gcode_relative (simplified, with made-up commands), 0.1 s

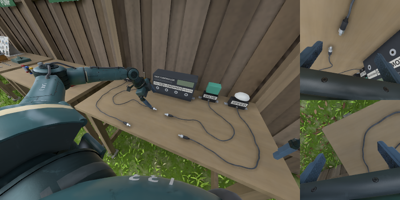R 470 -284 982, 0 0 -100, 0 100 0, 110. L 522 332 947, 38 -36 -85, 91 33 27, 110. Base. Head 35 39. Camera 99 49 1344, 63 45 -63, 58 -82 0

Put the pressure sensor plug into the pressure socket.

T2 G91 G1 X-7.8 Y2.7 Z-1.7 A-1.9 B2.8 C2.5 S110.0
